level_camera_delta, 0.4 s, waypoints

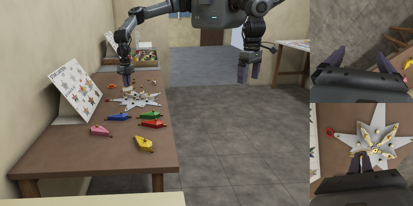R -189 434 1334, 0 100 0, 86 0 50, 12. L 398 301 953, 0 100 0, -81 0 -59, 94. Base. Camera 545, -1 39 92, 100 4 0

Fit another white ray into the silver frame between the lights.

R498523462499491500488 L500500500500500500500 B500500500
